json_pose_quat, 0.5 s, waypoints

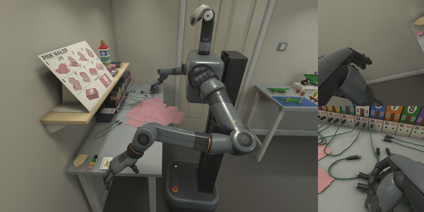R 425 -599 8, -5 48 -88, 100 -5 -8, 0, tips 17 34 108, 25 55 109, 6 44 68, -13 40 61. L 385 524 174, 0 0 -100, -88 -47 0, 96, tips 17 13 122, 29 -106 123, 6 -107 125, -18 -107 121. Base. Camera 186 903 743, 11 -85 -51, -99 -12 0
{"right": {"position": [0.425, -0.599, 0.008], "rotation": [0.198, -0.708, -0.661, -0.152], "gripper": 0.000, "thumb": [0.017, 0.034, 0.108], "index": [0.025, 0.055, 0.109], "middle": [0.006, 0.044, 0.068], "ring": [-0.013, 0.040, 0.061]}, "left": {"position": [0.385, 0.524, 0.174], "rotation": [0.000, -0.856, 0.517, 0.002], "gripper": 0.096, "thumb": [0.017, 0.013, 0.122], "index": [0.029, -0.106, 0.123], "middle": [0.006, -0.107, 0.125], "ring": [-0.018, -0.107, 0.121]}, "base": [0.000, 0.000, 0.000]}

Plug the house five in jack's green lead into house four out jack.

{"right": {"position": [0.425, -0.599, 0.016], "rotation": [0.195, -0.711, -0.659, -0.153], "thumb": [0.018, 0.037, 0.107], "index": [0.024, 0.052, 0.107], "middle": [0.006, 0.044, 0.067], "ring": [-0.013, 0.042, 0.060]}, "left": {"rotation": [0.001, -0.853, 0.522, 0.001]}, "base": [0.000, 0.000, 0.001]}
